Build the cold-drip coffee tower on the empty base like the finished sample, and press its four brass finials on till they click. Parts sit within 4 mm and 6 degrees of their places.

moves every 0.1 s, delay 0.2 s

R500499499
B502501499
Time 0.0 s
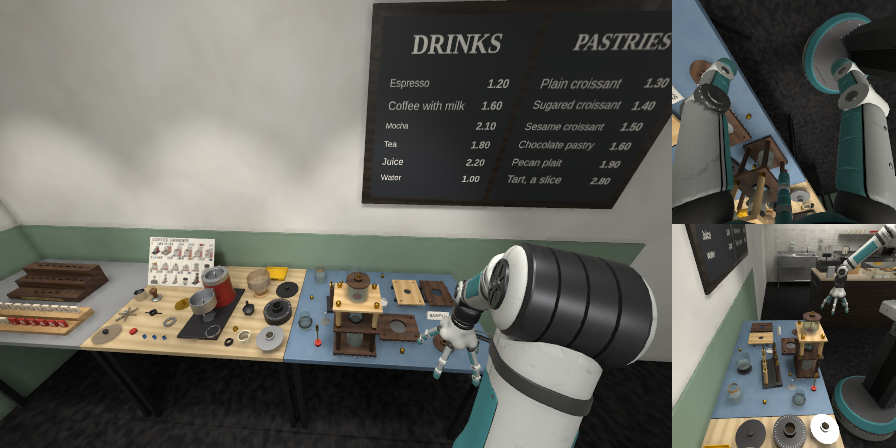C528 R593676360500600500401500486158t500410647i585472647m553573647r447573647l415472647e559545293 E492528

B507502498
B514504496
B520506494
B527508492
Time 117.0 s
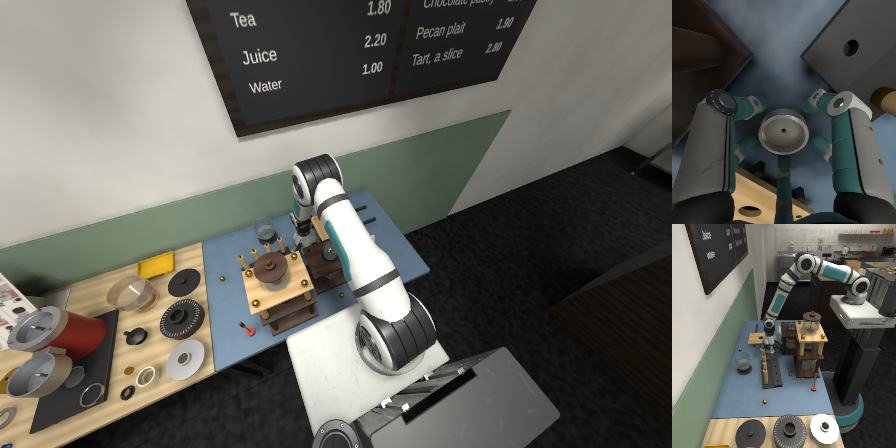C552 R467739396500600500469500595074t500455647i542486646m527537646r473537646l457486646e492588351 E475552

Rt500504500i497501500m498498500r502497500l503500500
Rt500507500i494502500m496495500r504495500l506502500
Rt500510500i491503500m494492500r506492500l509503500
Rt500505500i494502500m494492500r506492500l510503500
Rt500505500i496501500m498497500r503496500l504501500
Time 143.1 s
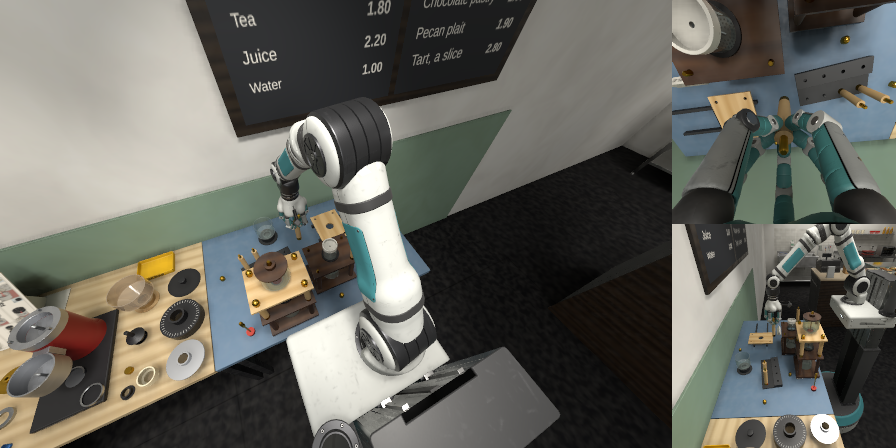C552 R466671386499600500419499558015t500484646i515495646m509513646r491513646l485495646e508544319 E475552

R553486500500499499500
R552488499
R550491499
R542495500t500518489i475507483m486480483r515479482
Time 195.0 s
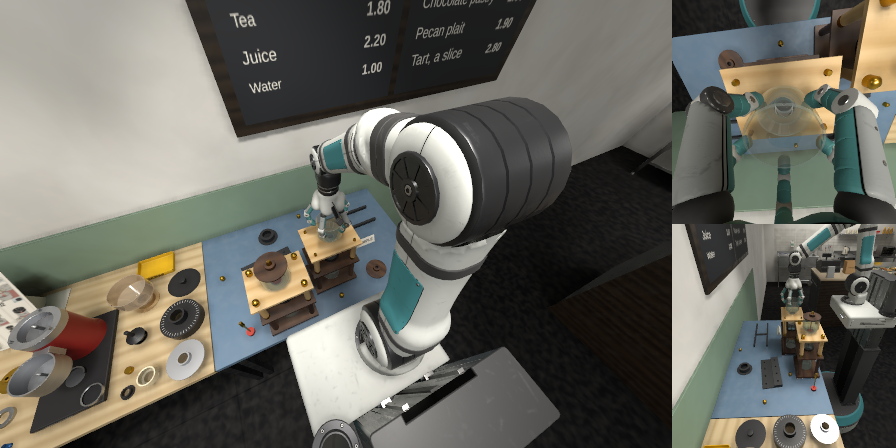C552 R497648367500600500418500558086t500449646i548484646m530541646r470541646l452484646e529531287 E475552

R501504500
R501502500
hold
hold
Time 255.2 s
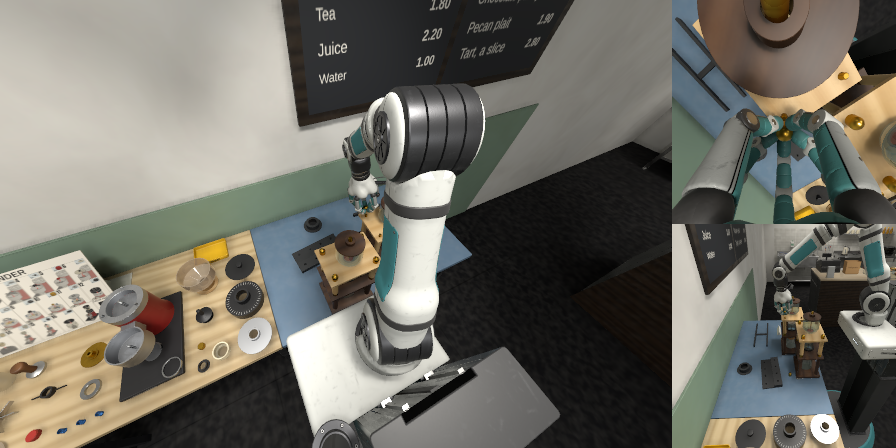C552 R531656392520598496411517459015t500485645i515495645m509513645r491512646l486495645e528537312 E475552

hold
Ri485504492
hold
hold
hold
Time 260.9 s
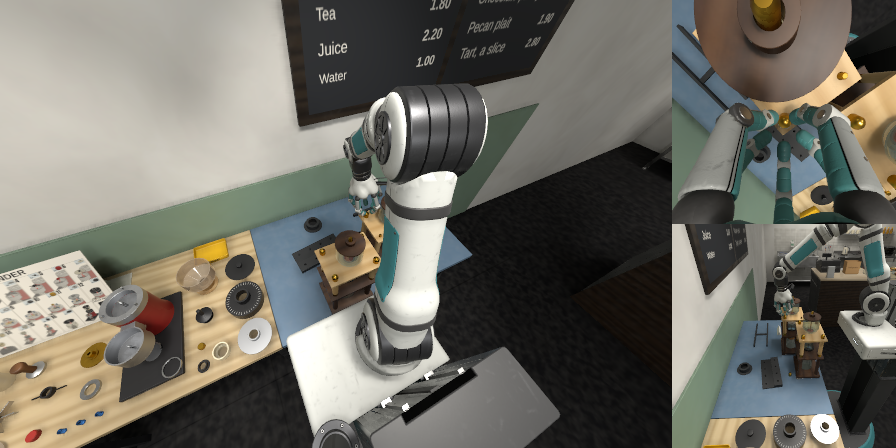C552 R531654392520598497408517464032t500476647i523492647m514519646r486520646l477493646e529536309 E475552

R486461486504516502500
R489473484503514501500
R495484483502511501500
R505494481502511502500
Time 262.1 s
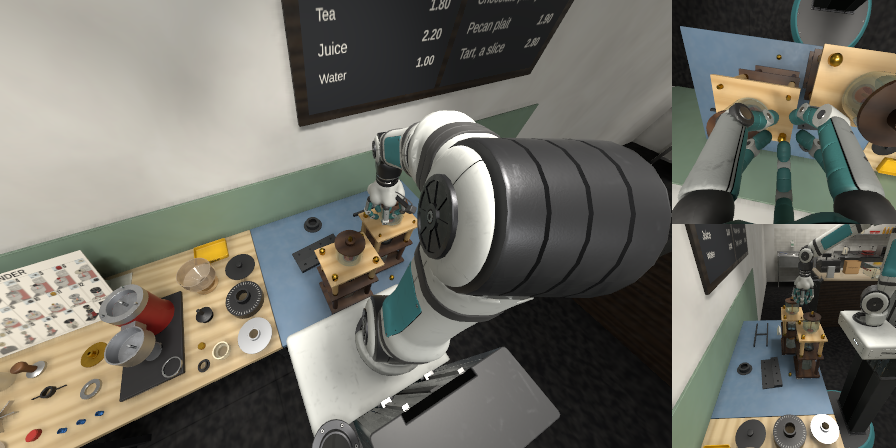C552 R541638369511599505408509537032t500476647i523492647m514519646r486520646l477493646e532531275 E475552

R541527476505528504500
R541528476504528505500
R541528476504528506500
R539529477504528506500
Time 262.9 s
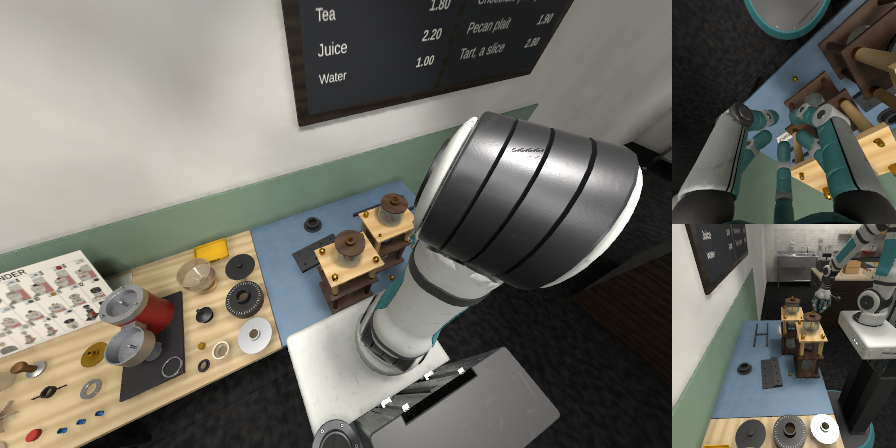C552 R577665347502599514473487595032t500476647i523492647m514519646r486520646l477493646e533530281 E475552

R515534494501519505500
R507533499501517504500
R501533504501516504500
R493533509501517504500
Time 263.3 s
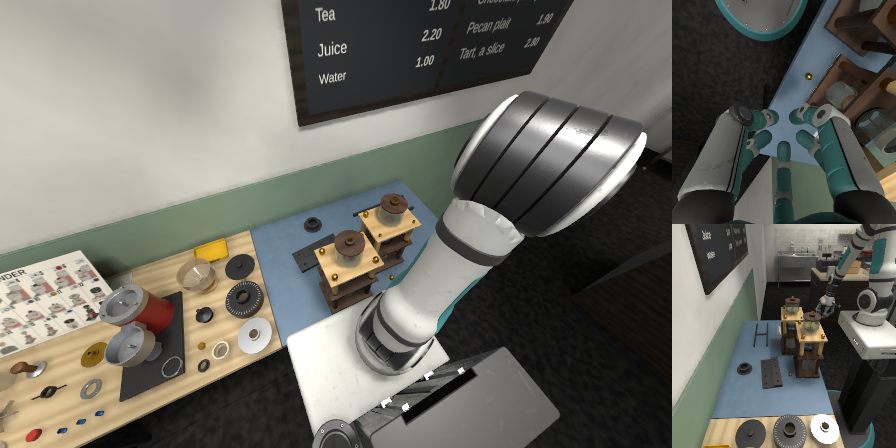C552 R587680342498599517506483598032t500476647i523492647m514519646r486520646l477493646e547533293 E475552

R487533513502517505500
R484530514502516505500
R483525514501514504500
R483521514501513504500
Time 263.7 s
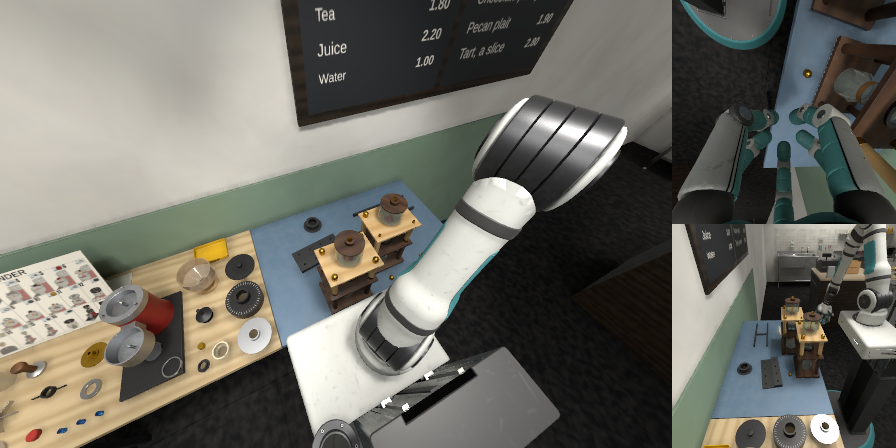C552 R584694346496598520532483593032t500476647i523492647m514519646r486520646l477493646e559539306 E475552

R483520514501513504500
R484522513501512504500
R484523513501511504500
R484523513501512504500
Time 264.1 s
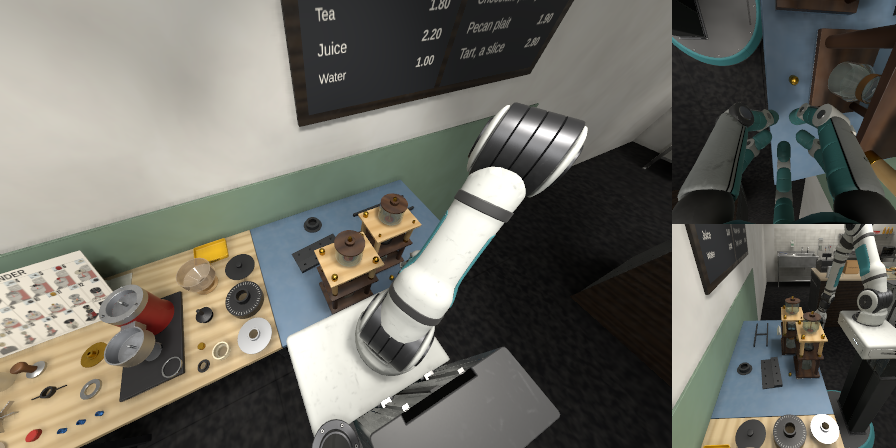C552 R577705352494598521552485584032t500476647i523492647m514519646r486520646l477493646e564546317 E475552

R483527514501513504500
R483533514501513505500
R488531511501511504500
R494524505500507502500
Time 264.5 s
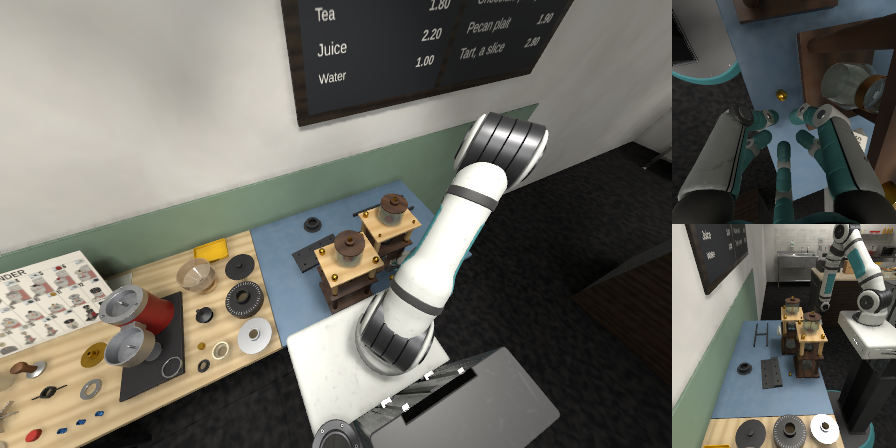C552 R571715357492597523565487575032t500476647i523492647m514519646r486520646l477493646e566555330 E475552

R498514501500503501500
R499505499
hold
R500499499
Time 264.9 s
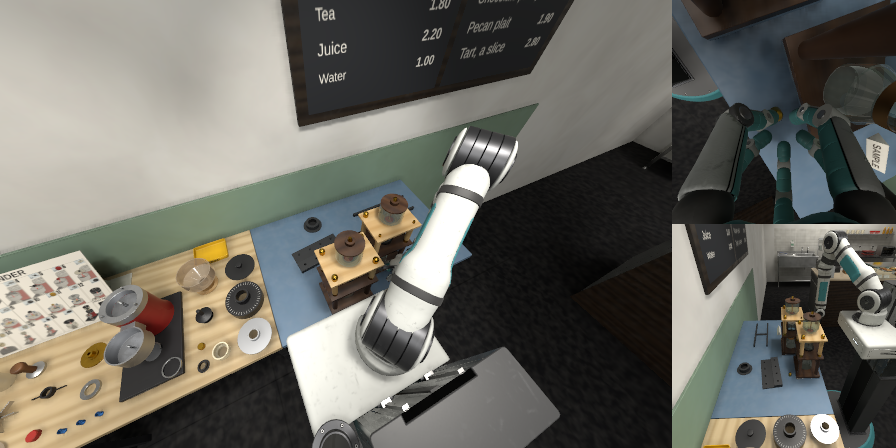C552 R566727360491597524575491566032t500476647i523492647m514519646r486520646l477493646e568565339 E475552

hold
R500504500
R500511500
R500517500
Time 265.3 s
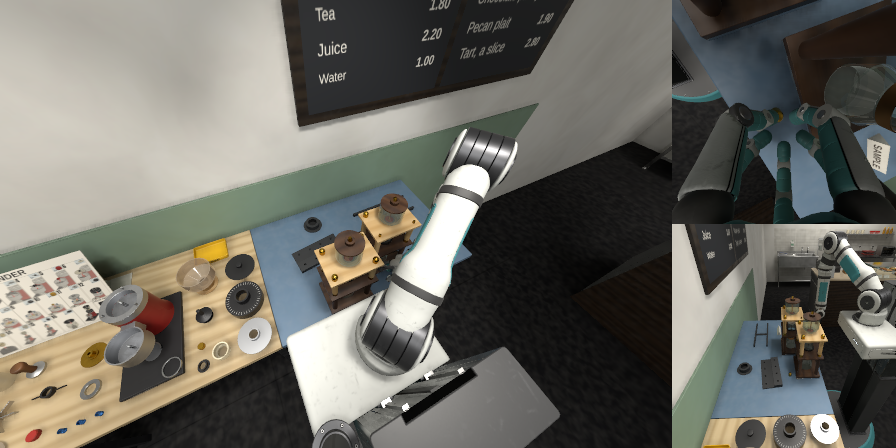C552 R566728361491597524575491566032t500476647i523492647m514519646r486520646l477493646e568566339 E475552

R500519499
R499518499
R500515500
R500509499
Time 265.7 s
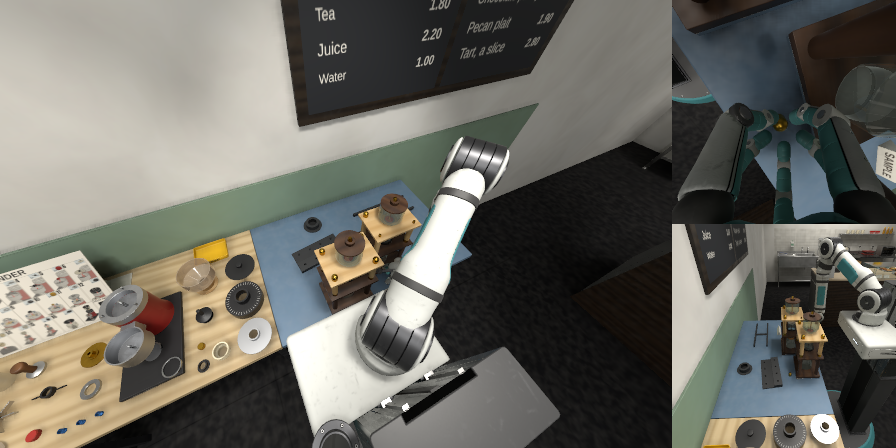C552 R566735360491597524575491566032t500476647i523492647m514519646r486520646l477493646e571572343 E475552

hold
hold
hold
hold
hold
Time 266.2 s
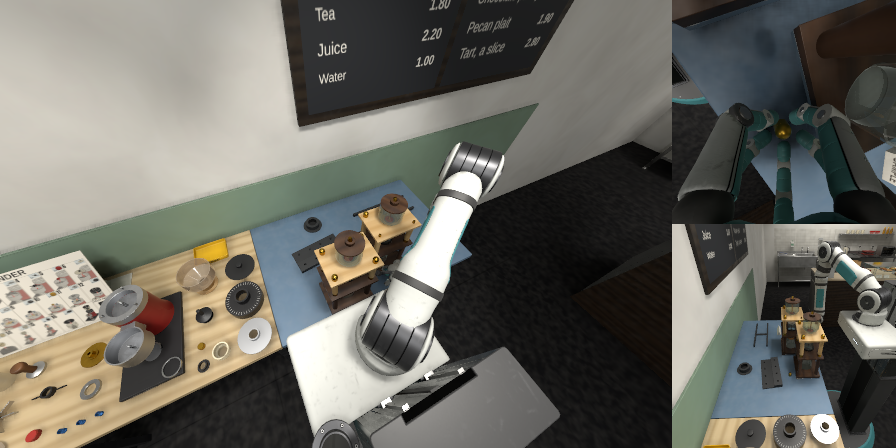C552 R566739361491597524575491566032t500476647i523492647m514519646r486520646l477493646e572577345 E475552

R499499499
hold
R499499500
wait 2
Rt500503500i498501500m499499500r501499500l502501500
Rt500505500i494502500m497496500r503496500l505502500
Rt500505500m495493500r505493500l508503500
Rt500505500i495502500m497496500r504495500l505501500
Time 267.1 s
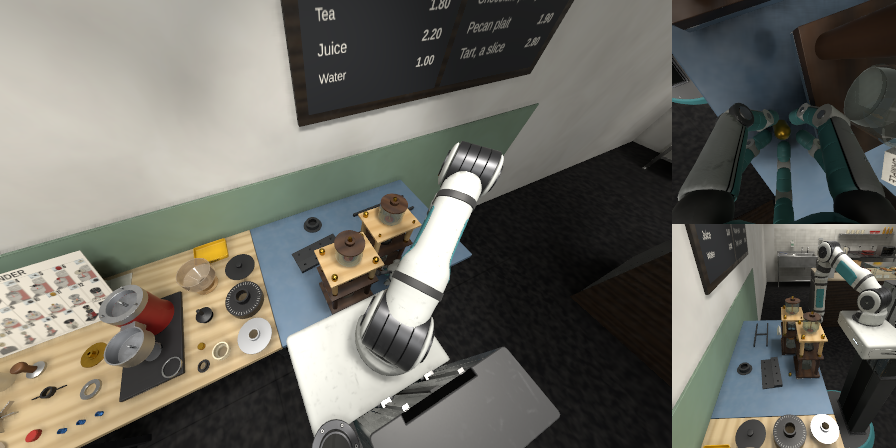C552 R566739361491597524575491566032t500476647i523492647m514519646r486520646l477493646e572576345 E475552

Rt500505500i495502500m497496500r503496500l505501500
Rt500501499i498501499m499499499r501499499l502500499
Rt500505496i492503495m495493495r505494495l508503495
Rt500509494i486504491m491488491r509488491l515505491
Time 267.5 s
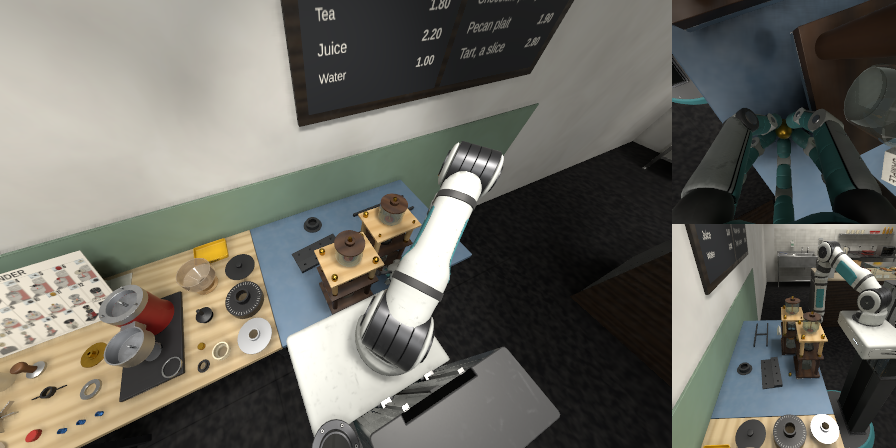C552 R566739361491597524575491566019t500482647i517494647m510514647r490514647l483494647e572576345 E475552

R500498499t500512493i483505489m489485489r510486490l517506489
R501492499l517506490
R506487499500499500500i483505490
R516485498500497500500t500511494r510486491l517506490
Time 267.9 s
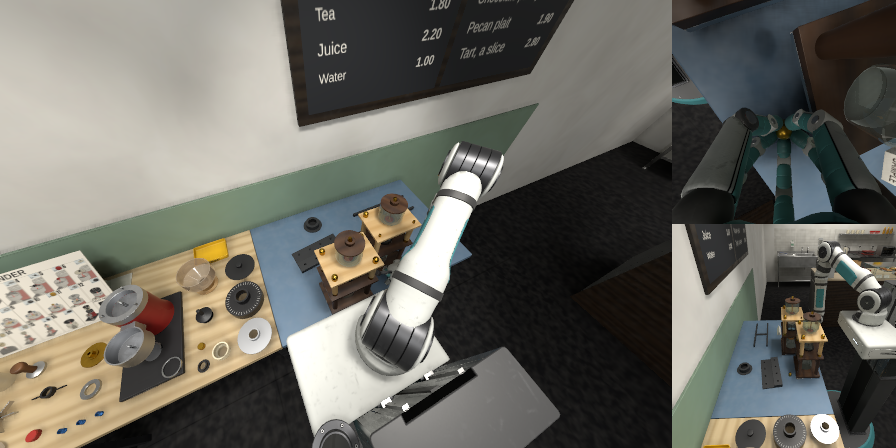C552 R566739361491597524575491566015t500484645i515495646m509512645r491513645l485495646e572576345 E475552

R526486497500496500500t500512494i483505489m489486489r510486490l518506489
R532489498500496500500i482506489m489485489
R533492499500495500500t500512493r510485489l518506488
R534493499499494499500
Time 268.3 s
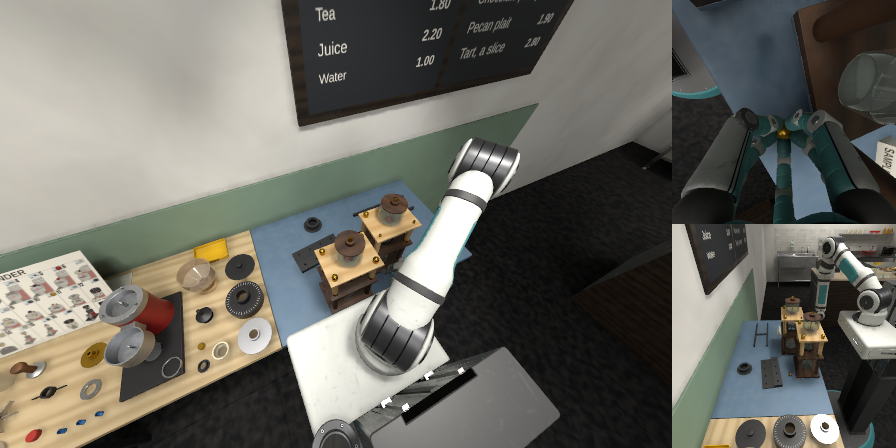C552 R573733360490597524572491569015t500484645i515495645m509512645r491512645l485495645e575571339 E475552

R534493498499494499500
R533494498500494499500
R533494498500493499500
R534492499499493499500
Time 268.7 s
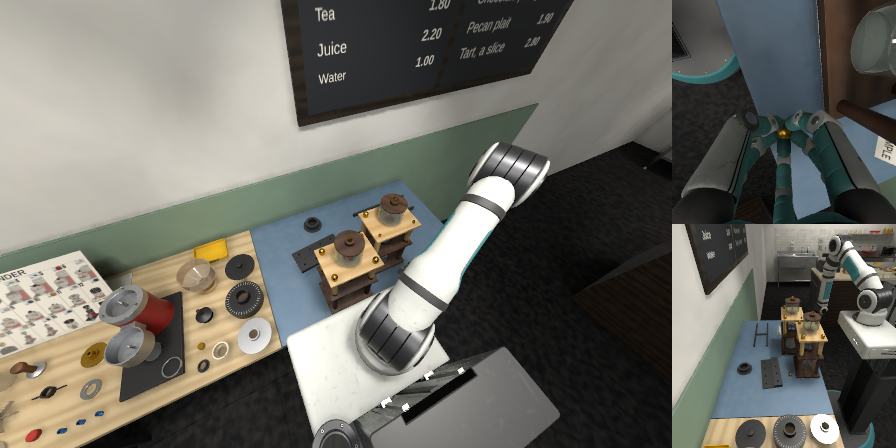C552 R587730360488597522566491574015t500484645i515495646m509512645r491512645l486495645e582569332 E475552

R534489500499493500500
R532484502499492500500i482505488
R529478503499491499500
R524472504500491499500
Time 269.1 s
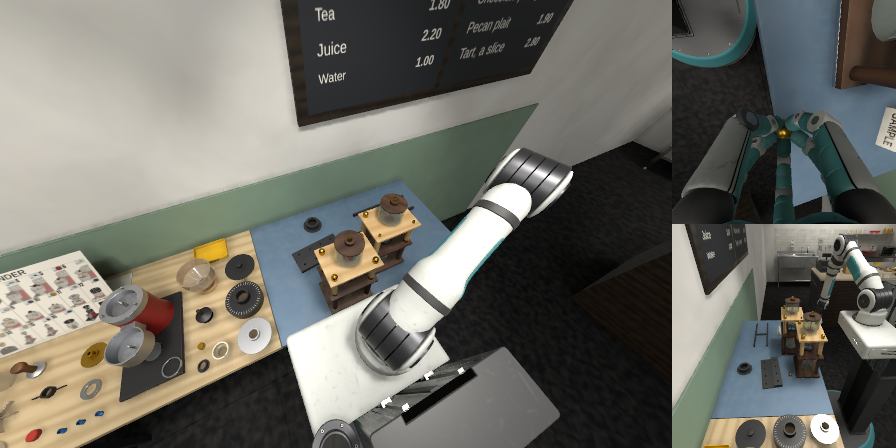C552 R602727360487597521559491580015t500484645i515496646m509512645r491512645l486495645e587569327 E475552

R517468506500492499500
R511462509499491500500
R505458511499490500500t500513492i479505486m487483486r512483487l520507486
R500454513500489500500t500514491i478505485m486482485r513482486l522508485
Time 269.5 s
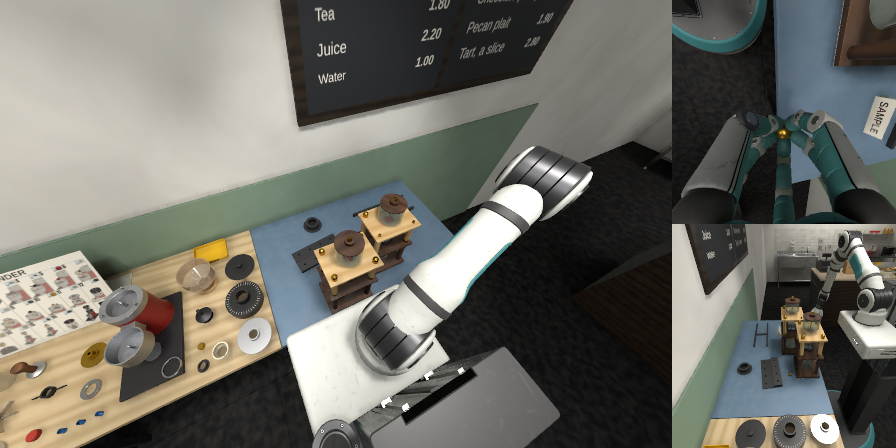C552 R613716362485597519548491587015t500484645i515495645m509512645r491512645l486495645e586564322 E475552

R494451514500488500500
R490450514500488500500
R487450514500488501500t500514492
R483451515500488501500
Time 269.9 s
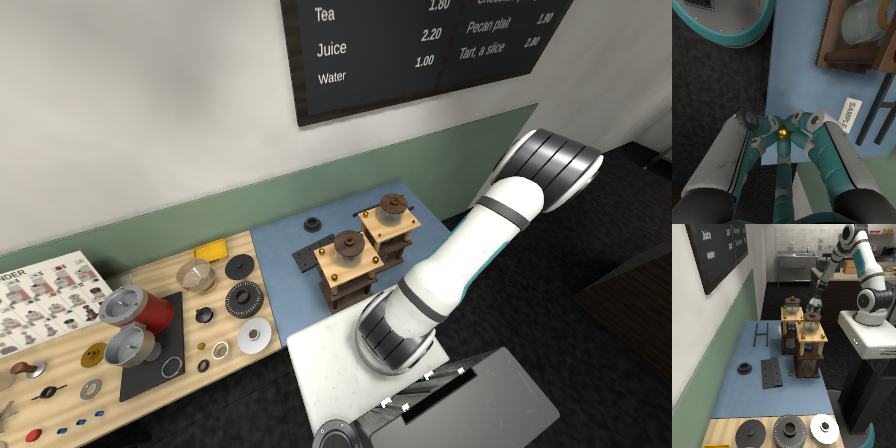C552 R613696367483597515533491594014t500485645i515495645m509512645r491512645l486495645e577554318 E475552

R480452515500488501500
R475455514500489501500
R470459513501490501500
R465464512501490501500
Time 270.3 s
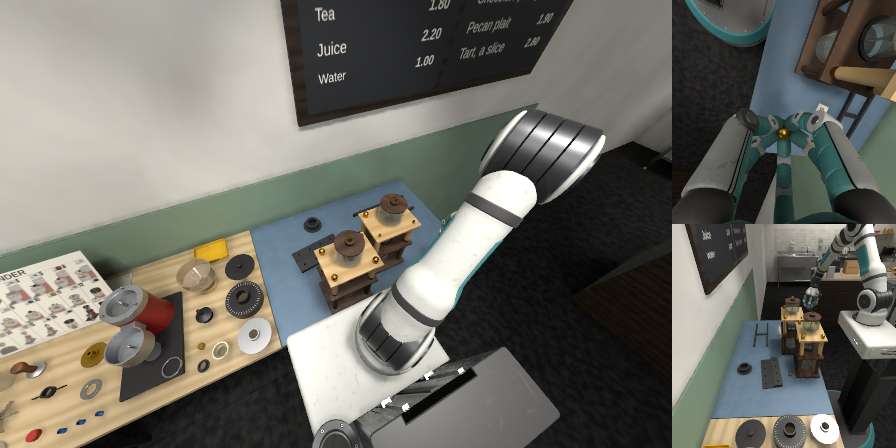C552 R607675374480597511515492598014t500484645i515495645m509512645r491512645l486495645e566545313 E475552

R461468511500490501500
R460474511500492501500
R461481510501493501500
R469490507501495501500
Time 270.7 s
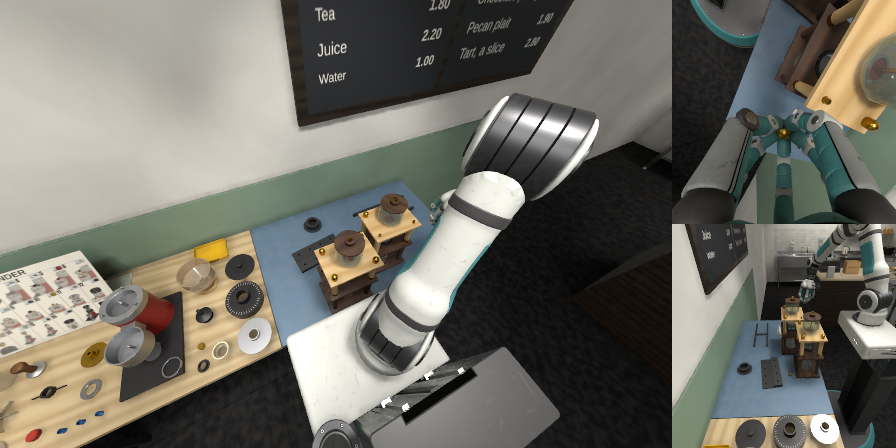C552 R592659379477597509500491600014t500484645i515495645m509512645r491512645l486495645e555539309 E475552

R478500505500497501500
R487509503500498501500
R494514501500498501500
R499510499
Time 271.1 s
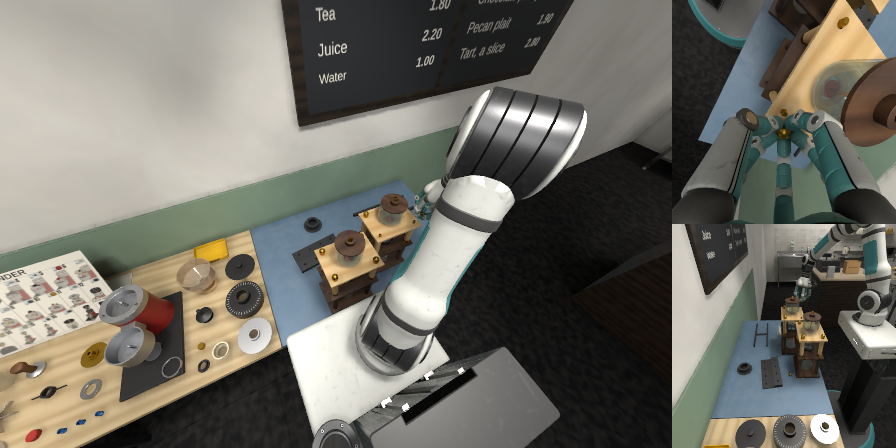C552 R579654383476597507493491599014t500484645i515495645m509512645r491512645l486495645e549537307 E475552

hold
hold
hold
R499500500
